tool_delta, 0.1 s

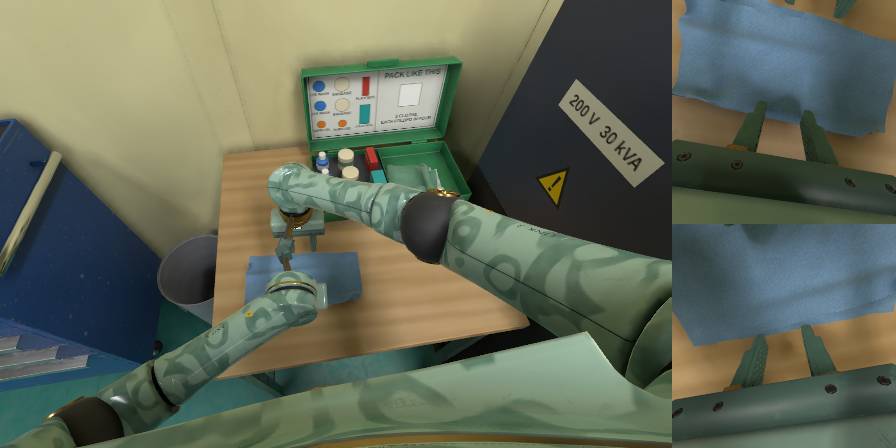R -80 642 364, 1 100 -8, -100 1 -7, 40. L -77 647 241, -4 93 37, 100 1 8, 40. Base. Head -11 56. Camera 687, 0 83 56, 100 0 0

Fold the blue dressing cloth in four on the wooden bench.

R500502506500500499500 L499502506500500500500 B500500500 E500500
